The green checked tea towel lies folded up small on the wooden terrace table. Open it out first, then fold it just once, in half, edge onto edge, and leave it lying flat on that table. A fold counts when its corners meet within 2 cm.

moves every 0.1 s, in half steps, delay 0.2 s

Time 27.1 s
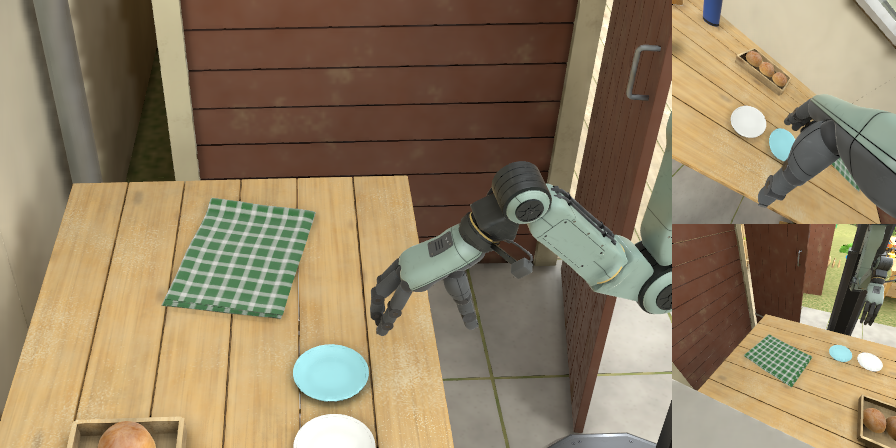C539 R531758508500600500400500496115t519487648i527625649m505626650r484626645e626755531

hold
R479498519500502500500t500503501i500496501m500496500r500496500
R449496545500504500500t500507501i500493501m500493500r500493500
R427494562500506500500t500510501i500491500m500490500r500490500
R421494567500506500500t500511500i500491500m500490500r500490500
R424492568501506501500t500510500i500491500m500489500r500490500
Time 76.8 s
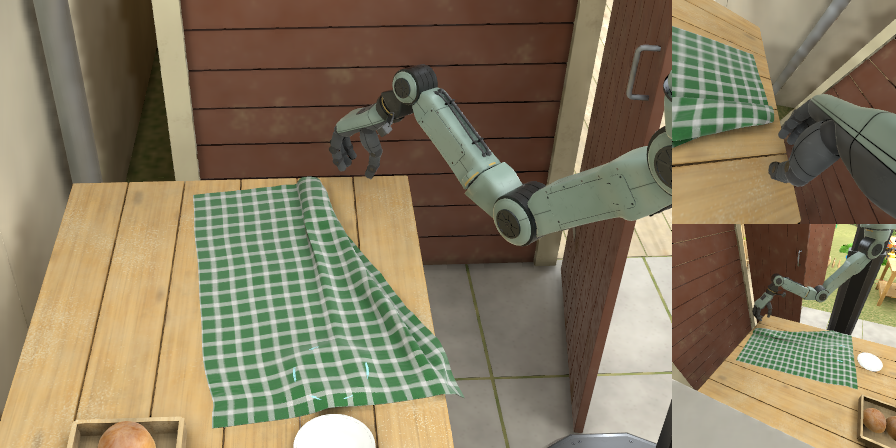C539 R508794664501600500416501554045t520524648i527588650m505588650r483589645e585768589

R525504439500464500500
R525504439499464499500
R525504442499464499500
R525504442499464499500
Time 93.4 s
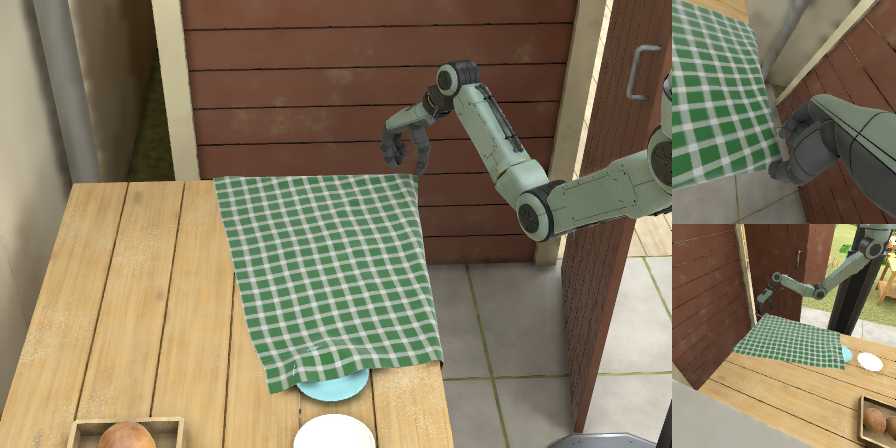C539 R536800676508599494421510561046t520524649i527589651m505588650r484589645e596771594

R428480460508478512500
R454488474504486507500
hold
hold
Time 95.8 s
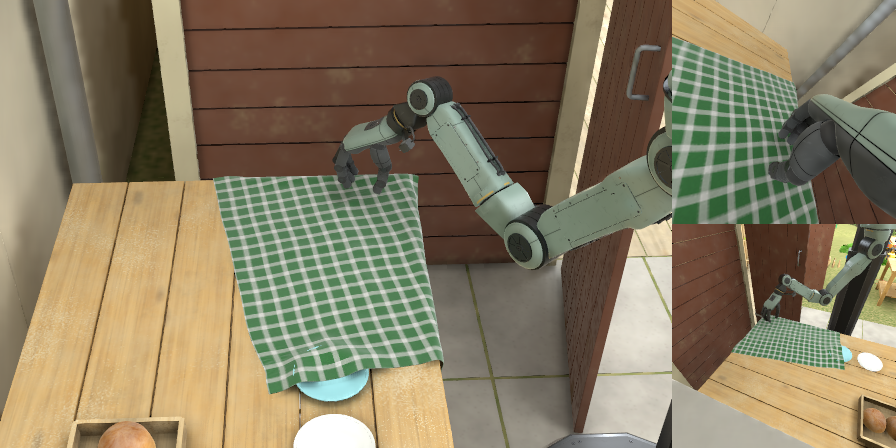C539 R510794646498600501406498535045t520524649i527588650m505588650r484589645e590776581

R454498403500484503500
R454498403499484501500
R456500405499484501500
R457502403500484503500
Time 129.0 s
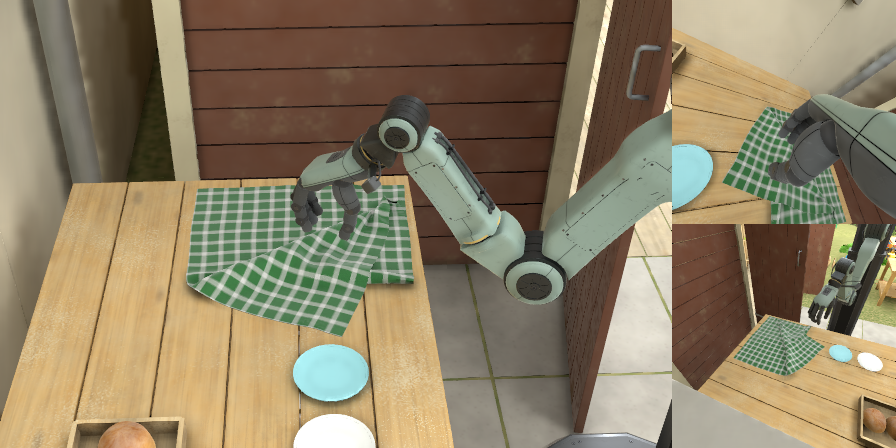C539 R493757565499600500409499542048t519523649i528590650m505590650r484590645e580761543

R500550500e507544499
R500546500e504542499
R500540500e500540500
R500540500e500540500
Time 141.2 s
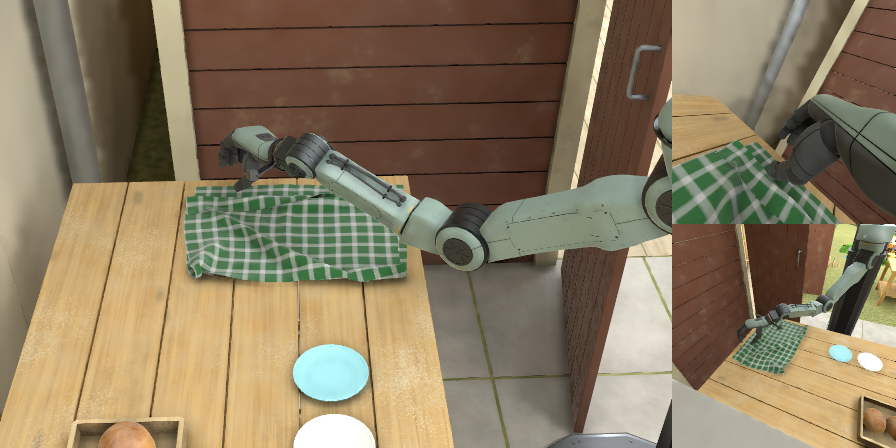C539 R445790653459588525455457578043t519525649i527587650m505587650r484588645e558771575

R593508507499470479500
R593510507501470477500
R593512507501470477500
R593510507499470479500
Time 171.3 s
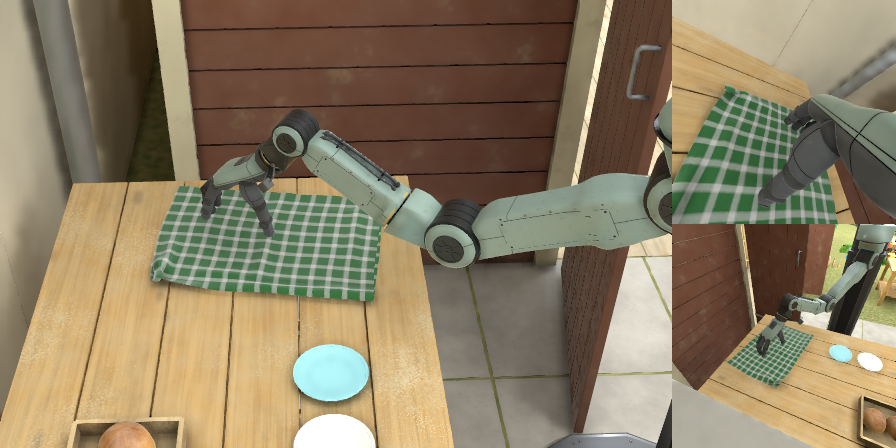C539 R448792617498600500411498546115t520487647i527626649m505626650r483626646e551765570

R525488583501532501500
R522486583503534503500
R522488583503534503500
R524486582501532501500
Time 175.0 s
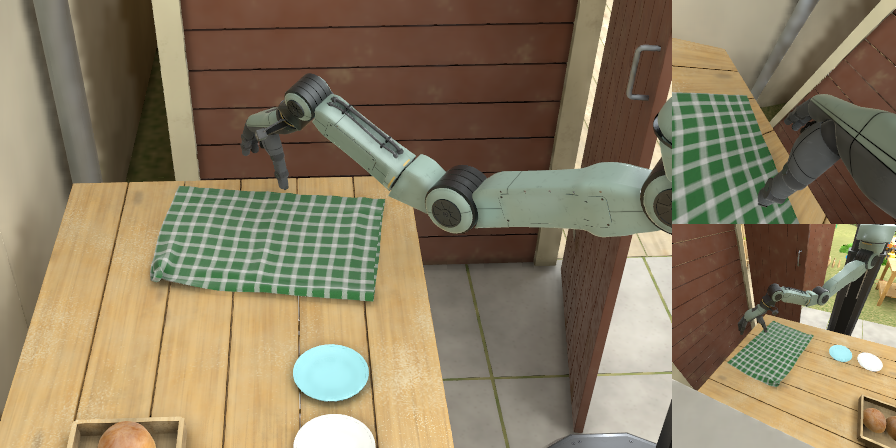C539 R461784652495600504443494582115t520487647i527626649m505626650r483626646e552755583

R563468483504496502500
R569466483506494503500
R577460481506494503500
R586456478506494503500
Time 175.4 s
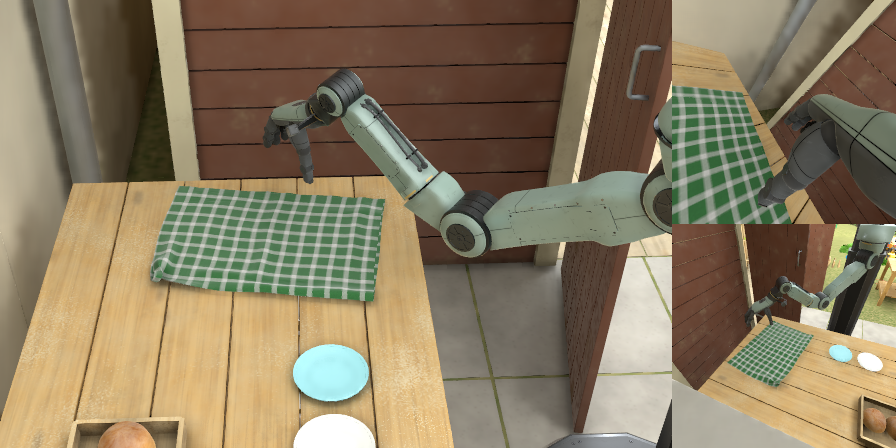C539 R474777649492599508441489580115t520487647i527626649m505626650r483626646e559768581

R592452475506492503500
R594452476506492503500
R594452476506492503500
R594452476506492503500
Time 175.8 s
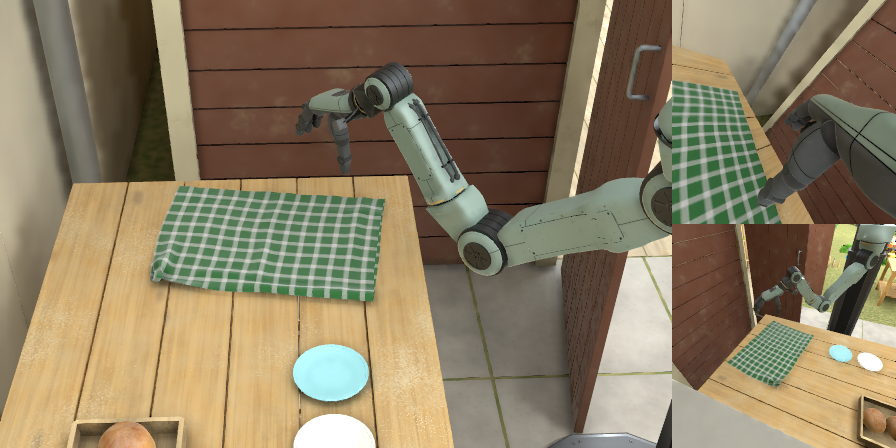C539 R493768644487598513437482576115t520487647i527626649m505626650r483626646e568778580

R596450477506492503500
R596452477506492503500
R570464482
R531484493
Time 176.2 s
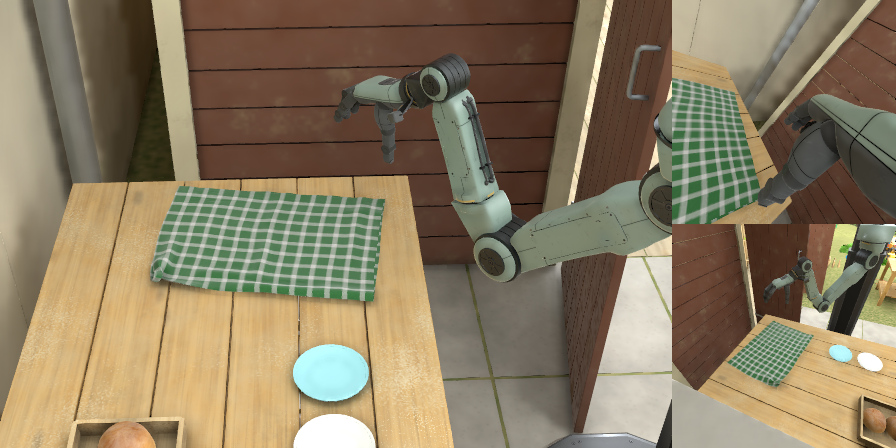C539 R514757639482597518434475571115t520487647i527626649m505626650r483626646e576784582

hold
hold
R501500499500500500500
R501498499
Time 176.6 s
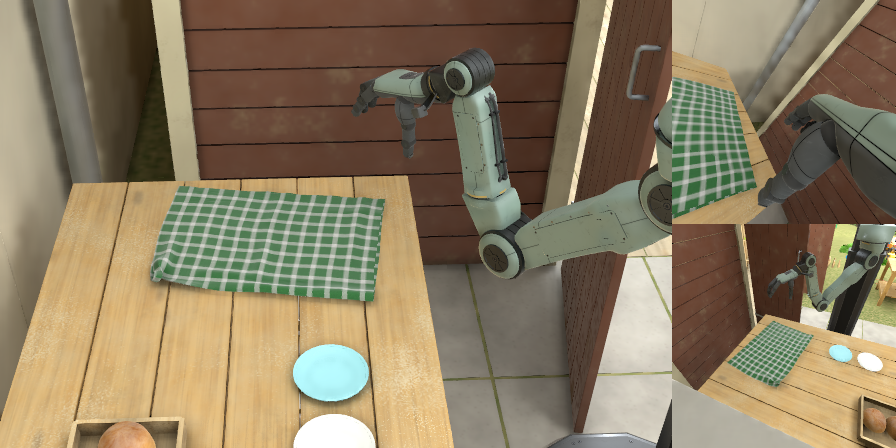C539 R520754638482597518433475570115t520487647i527626649m505626650r483626646e579784584

hold
hold
hold
hold
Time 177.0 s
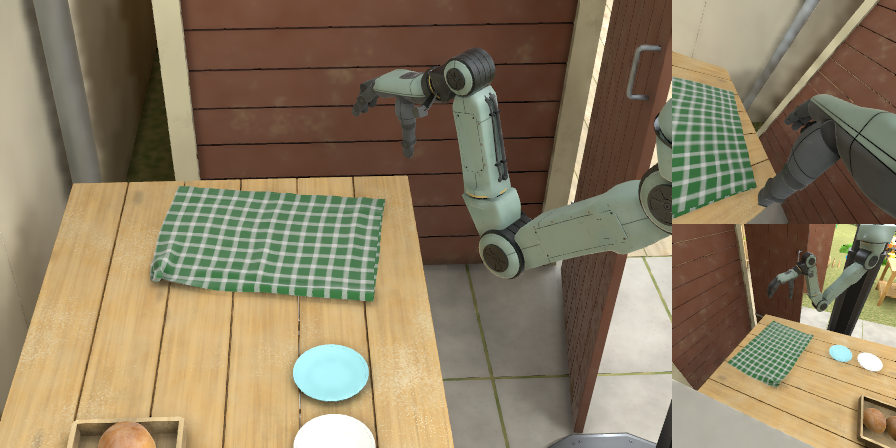C539 R520753638482597518433474570115t520487647i527626649m505626650r483626646e579784584

hold
hold
hold
hold
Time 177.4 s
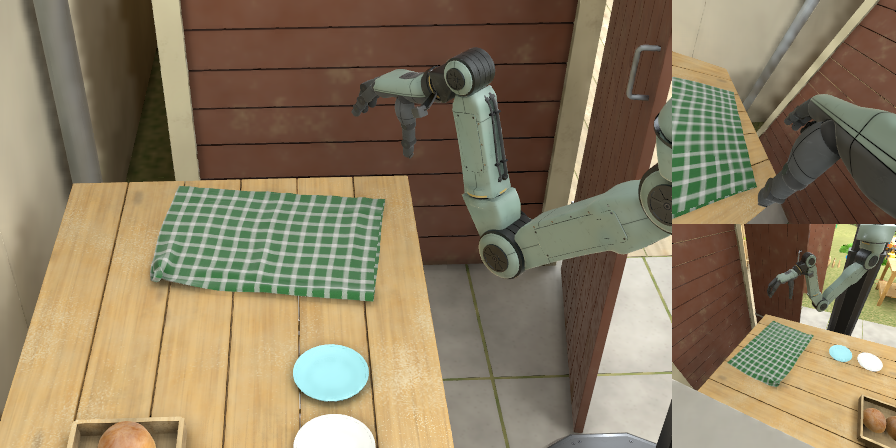C539 R520753638482597518433474570115t520487647i527626649m505626650r483626646e579784584

hold
hold
hold
hold
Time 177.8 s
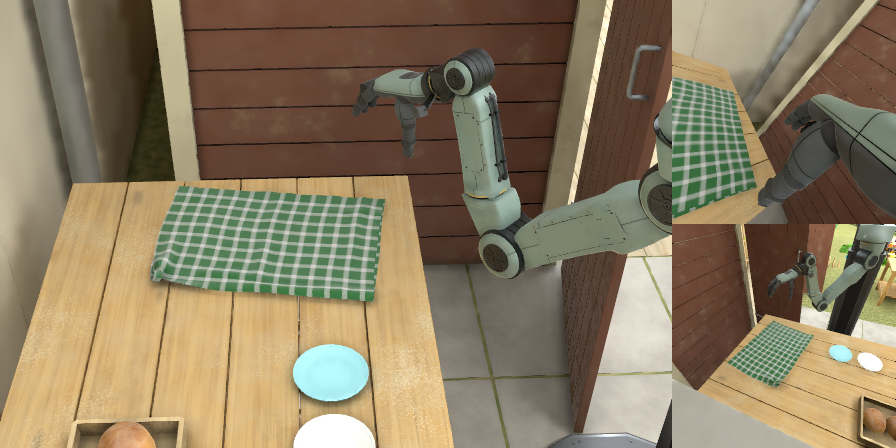C539 R520753638482597518433474570115t520487647i527626649m505626650r483626646e579784584

done
